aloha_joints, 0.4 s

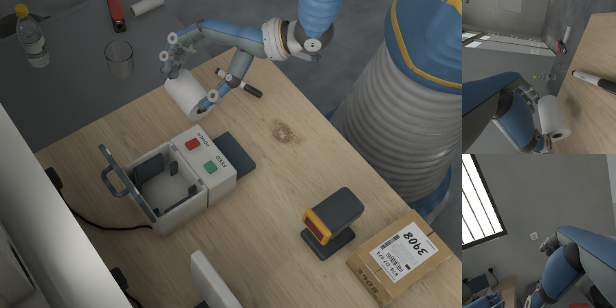R joints 139 45 36 113 79 -8 -89, 696 -76 423, 2 82 -58, 96 14 24, 154, tips 26 -17 196, 37 167 199, 7 168 200, -22 168 194. L joints 129 4 -8 130 -8 64 -56, 669 393 106, 55 54 -64, -74 67 -7, 85, tips 26 -17 198, 38 -140 200, 7 -117 198, -22 -124 194. Torso joints 366. Camera 523 1164 1157, 2 -50 -87, -99 -15 6
[2.244, 0.064, -0.136, 2.264, -0.135, 1.118, -0.970, 0.55, 0.026, -0.017, 0.198, 0.038, -0.140, 0.200, 0.007, -0.117, 0.198, -0.022, -0.124, 0.194, 2.418, 0.785, 0.630, 1.965, 1.377, -0.134, -1.560, 1.00, 0.026, -0.017, 0.196, 0.037, 0.167, 0.199, 0.007, 0.168, 0.200, -0.022, 0.168, 0.194, 0.366]

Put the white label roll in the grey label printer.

[2.503, 0.140, -0.241, 2.301, -0.292, 0.917, -0.943, 0.46, 0.029, -0.040, 0.196, 0.036, -0.117, 0.199, 0.007, -0.118, 0.198, -0.022, -0.124, 0.194, 2.414, 0.787, 0.634, 1.964, 1.379, -0.131, -1.565, 1.00, 0.026, -0.017, 0.196, 0.037, 0.167, 0.199, 0.007, 0.168, 0.200, -0.022, 0.168, 0.194, 0.366]
